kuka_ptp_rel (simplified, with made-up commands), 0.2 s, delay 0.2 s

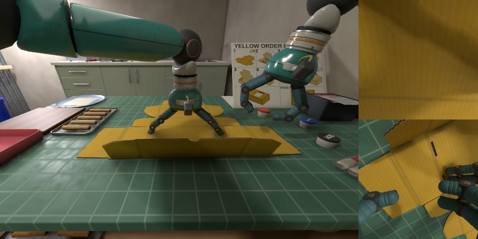R joints 77 69 -56 105 88 -76 -18, 504 -204 81, 9 23 -97, 33 91 24, 48, tips 0 -33 130, 12 32 131, -12 32 131. L joints 92 23 -71 67 73 -82 -27, 549 -18 -4, 5 -2 -100, 0 100 -2, 126, tips 0 102 125, 12 -102 128, -12 -102 129. Torso joints 432. Base. Head 0 26. Camera 193 0 219, 90 0 -43, 0 -100 0

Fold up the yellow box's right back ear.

R: PTP_REL {A1 3.55, A2 -7.80, A3 -1.46, A4 -16.07, A5 -0.07, A6 -0.07, A7 -8.28}
R: GRIP(48.3)
L: PTP_REL {A1 0.09, A2 0.10, A3 0.03, A4 0.18, A5 0.00, A6 -0.07, A7 0.09}
